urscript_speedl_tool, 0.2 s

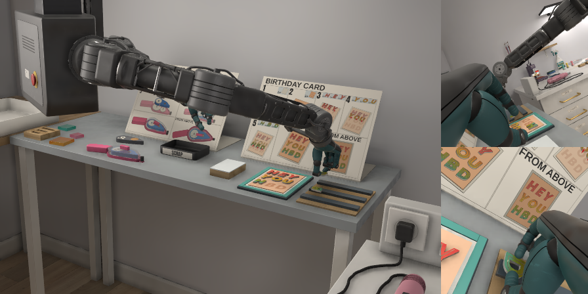R 324 541 1487, 1 100 -1, 63 0 78, 12, tips 18 28 107, 18 64 108, 6 45 64, -10 43 56. L -36 433 1647, 28 74 -62, -60 64 49, 12, tips 15 -28 125, 15 -66 126, 6 -44 74, -10 -40 66. Base. Camera 1435, 1 30 96, 100 -3 0

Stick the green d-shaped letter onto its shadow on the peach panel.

speedl(in_tool([0.055, -0.083, -0.006, 0.01, 0.02, -1.22]), a=5) # right
rq_move(255) # right
set_thumb([0.000, 0.000, 0.000]) # right
set_index([-0.001, -0.001, -0.005]) # right
set_middle([0.000, 0.000, 0.000]) # right
set_ring([0.000, 0.000, 0.000]) # right
speedl(in_tool([0.000, 0.000, 0.000, 0.00, 0.00, 0.00]), a=5) # left
rq_move(224) # left
set_thumb([0.000, 0.000, 0.000]) # left
set_index([0.000, 0.000, 0.000]) # left
set_middle([0.000, 0.000, 0.000]) # left
set_ring([0.000, 0.000, 0.000]) # left
set_base([0.000, 0.000, 0.00])
